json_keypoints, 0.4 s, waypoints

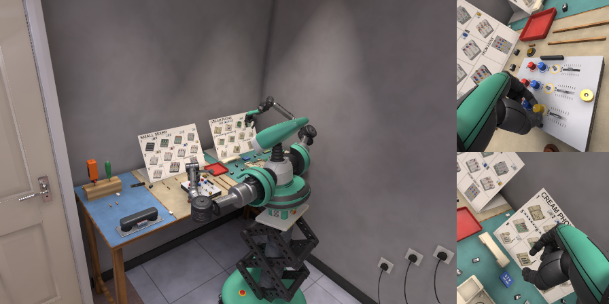R 472 -331 291, 2 1 -100, 98 18 2, 13, tips 15 28 124, 15 67 126, 7 44 74, -10 40 66, -21 39 59. L 450 207 56, 1 0 -100, -59 80 0, 4, tips 15 -34 124, 16 -61 125, 7 -45 63, -10 -43 56, -22 -42 51. Base. Camera -560 1319 1065, 52 -72 -45, -78 -62 8
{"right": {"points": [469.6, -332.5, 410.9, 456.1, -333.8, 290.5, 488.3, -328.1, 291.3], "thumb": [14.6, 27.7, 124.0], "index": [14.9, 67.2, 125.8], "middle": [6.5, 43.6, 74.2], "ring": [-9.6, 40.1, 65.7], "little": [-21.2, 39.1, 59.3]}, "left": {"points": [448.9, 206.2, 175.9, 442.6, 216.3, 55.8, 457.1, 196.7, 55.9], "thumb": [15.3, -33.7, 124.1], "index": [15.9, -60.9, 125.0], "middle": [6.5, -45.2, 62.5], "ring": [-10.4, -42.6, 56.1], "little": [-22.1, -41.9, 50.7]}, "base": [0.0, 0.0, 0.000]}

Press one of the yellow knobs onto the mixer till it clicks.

{"right": {"thumb": [14.9, 28.2, 124.1], "index": [14.7, 66.9, 125.7], "middle": [6.4, 43.1, 74.4], "ring": [-9.6, 40.1, 65.8], "little": [-20.9, 39.1, 59.3]}, "left": {"points": [448.4, 206.3, 174.8, 443.4, 214.7, 54.8, 455.3, 198.6, 54.8], "thumb": [15.9, -41.8, 121.8], "index": [17.3, -53.8, 122.7], "ring": [-10.6, -42.8, 56.1], "little": [-21.7, -42.0, 50.5]}, "base": [0.0, -0.2, 0.000]}
